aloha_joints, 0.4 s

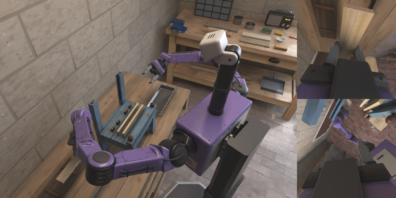R joints 98 46 71 82 32 -81 54, 531 -73 380, -22 97 -5, -65 -19 -74, 56. L joints 143 67 27 103 -55 -108 -9, 452 473 245, -12 34 -93, -94 -35 -1, 39. Torso joints 781. Base. Camera -212 657 1196, 51 -51 -69, -70 -71 0
[2.496, 1.161, 0.473, 1.800, -0.957, -1.884, -0.160, 0.42, 1.711, 0.807, 1.244, 1.435, 0.559, -1.411, 0.941, 0.60, 0.781, 0.000, 0.000, 0.000]

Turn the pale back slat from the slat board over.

[2.788, 1.084, 0.431, 1.987, -0.626, -2.116, 0.085, 0.31, 1.718, 0.700, 1.188, 1.355, 0.640, -1.475, 1.260, 0.60, 0.779, 0.000, 0.000, 0.000]
